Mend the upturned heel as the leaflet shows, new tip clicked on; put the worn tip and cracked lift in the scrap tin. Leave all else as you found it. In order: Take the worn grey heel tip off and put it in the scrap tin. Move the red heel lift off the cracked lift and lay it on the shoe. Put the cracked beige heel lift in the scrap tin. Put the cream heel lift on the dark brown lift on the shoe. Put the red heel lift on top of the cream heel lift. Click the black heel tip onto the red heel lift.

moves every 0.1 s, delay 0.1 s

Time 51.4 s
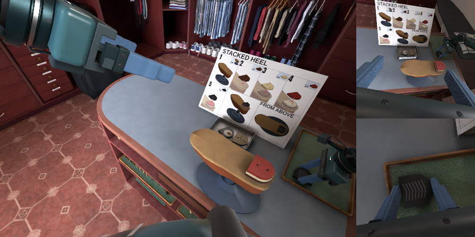C542 R607639329468592523558500582054e623575243 L488532319568556548559498419110e393547307

R501488500
R500490500
R500494500
hold
hold
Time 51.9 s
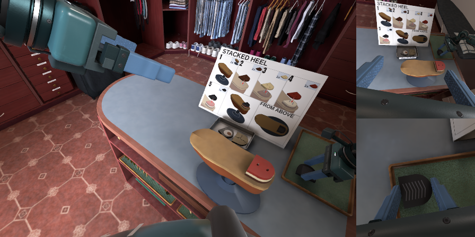C542 R607635329468592523558500582054e624574243 L488532319568556548559498419110e393547307

R500500500
R498498499500501500500
R490489497500507500500
R481477495500515500500
R472465492500524500500
R465458490499529501500
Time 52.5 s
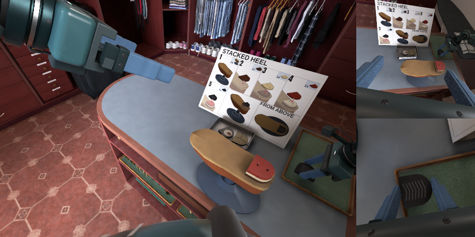C542 R602628328472592528569499572054e627570238 L488532319568556548559498419110e393547307

R460454488499532501500
R460452488500533501500
R460452487500533501500
R460453487499533501500
R459455487499534500500
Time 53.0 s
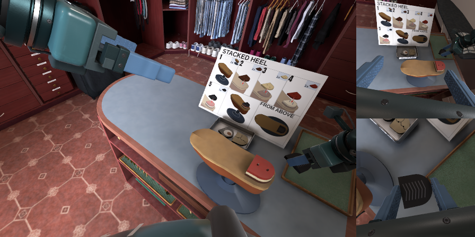C542 R581603321492592539598500521054e627568242 L488532319568556548559498419110e393547307

R458459485499534500500e478507557
R456471480499534500500e475496561
R454484476499533500500e473484561
R455498474499531500500e474469557
R458507474499527500500e475460551
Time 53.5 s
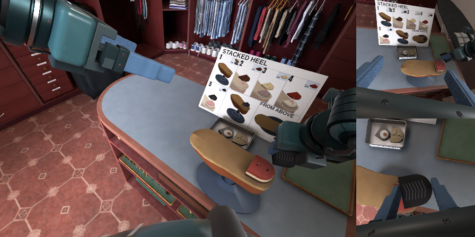C542 R558587311516592537592500461054e614563272 L488532319568556548559498419110e393547307

R469510478499521500500e477466538
R479508484499514500500e482479525
R490504492499507500500e489489513
R496501498499503500500
hold
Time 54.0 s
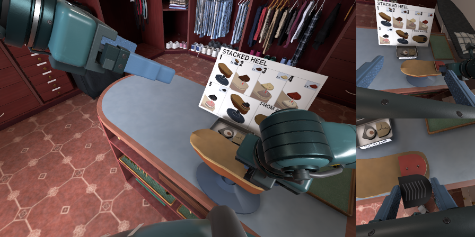C542 R546590303526591531578500437054e606552284 L488532319568556548559498419110e393547307

R500500500
R501501501
R507502508e507492495
R514503516e514484490
R516503520e515481489
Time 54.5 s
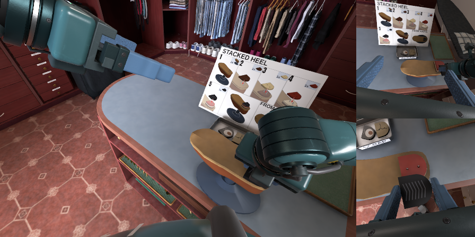C542 R548591305526592531577499437054e609549282 L488532319568556548559498419110e393546307

R515504518e512483490
R510506512e508489493
R504507506e504493497
hold
R500501500
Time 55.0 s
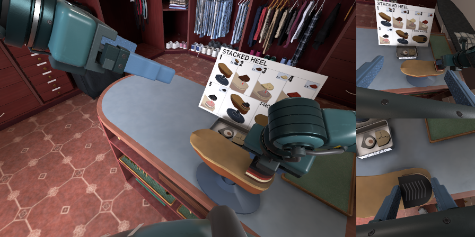C542 R553594312526592531578499437054e612544279 L488532319568556548559498419110e393547307

hold
hold
R500501500
R500502500
R500503500
R500503500
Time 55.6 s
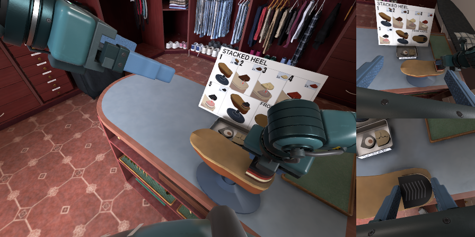C542 R553594312526592531578499437054e612544279 L488532319568556548559498419110e393546307

R500503500
R500503500
R500503500
R500504500
R500505500
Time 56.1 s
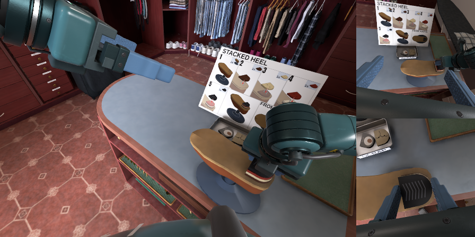C542 R553596312526592531577500437054e612545279 L488532319568556548559498419110e393546307

hold
R500500500
hold
hold
hold
hold
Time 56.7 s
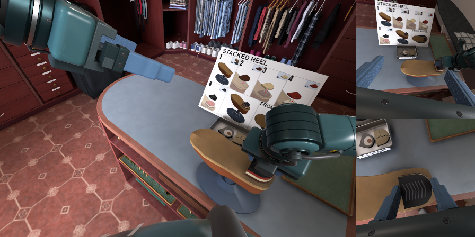C542 R553596312526592531577499437054e612545279 L488532319568556548559498419110e393546307

hold
R500499501
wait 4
R500499501501500500515
R500499501501500500510
R500499500
hold
hold
hold
R506488499500498500503
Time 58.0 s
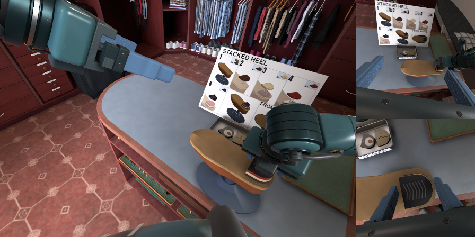C542 R553596312526591531577500437064e612545279 L488532319568556548559498419110e393546307

R514476499500494500514
R531471498500485500500
R546474497500478500511
R552477496500476500500
R548480497500478500500
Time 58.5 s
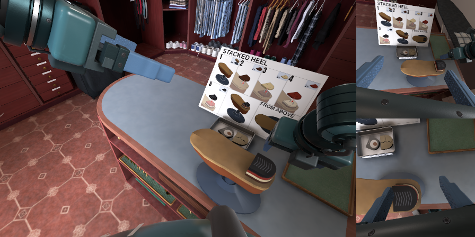C542 R568584311517591537590500457086e628539255 L488532319568556548559498419110e393547307

R537488498500483500500
R525496499500489500500
R513500500500494500500
hold
hold
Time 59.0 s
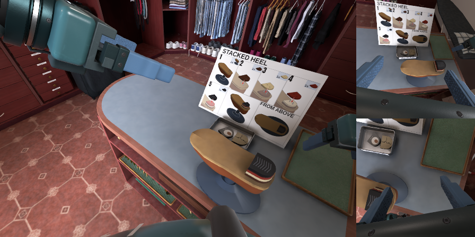C542 R583579311508591540598501479086e633539238 L488532319568556548559498419110e393546307

hold
hold
hold
hold
hold
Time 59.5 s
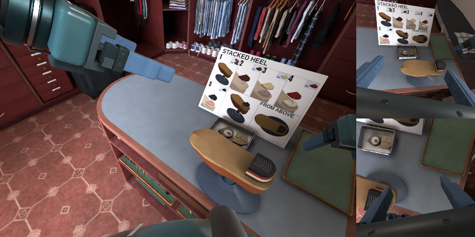C542 R583579311508591540598501479086e633539238 L488532319568556548559498419110e393546307

hold
hold
hold
hold
hold
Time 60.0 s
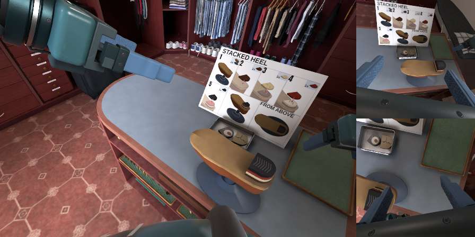C542 R583579311508591540598501479086e633539238 L488532319568556548559498419110e393546307

done
